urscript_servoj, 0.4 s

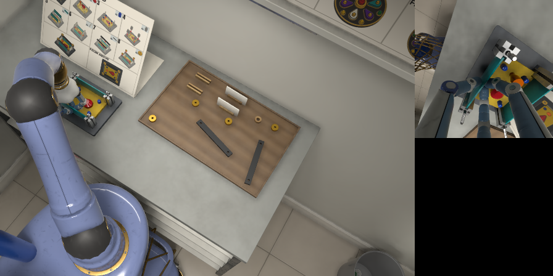R joints -54 38 -4 99 2 46 48, 365 362 907, -1 -4 -100, 100 2 -1, 6, tips 0 -14 146, 7 6 146, -9 6 145. Torso joints 563. Base. Camera 39 -266 2079, 38 15 -91, 53 -85 7
servoj([-0.9371, 0.6594, -0.0767, 1.7229, 0.0402, 0.8029, 0.8307])
rq_move(244)
set_thumb([0.000, -0.014, 0.146])
set_index([0.007, 0.006, 0.146])
set_middle([-0.009, 0.006, 0.145])
set_torso([0.563])
set_base([0.000, 0.000, 0.0000])

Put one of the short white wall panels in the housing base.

servoj([-0.9377, 0.6025, -0.0797, 1.7067, 0.0347, 0.8755, 0.8318])
rq_move(217)
set_thumb([0.000, -0.018, 0.147])
set_index([0.017, 0.009, 0.146])
set_middle([-0.016, 0.009, 0.147])
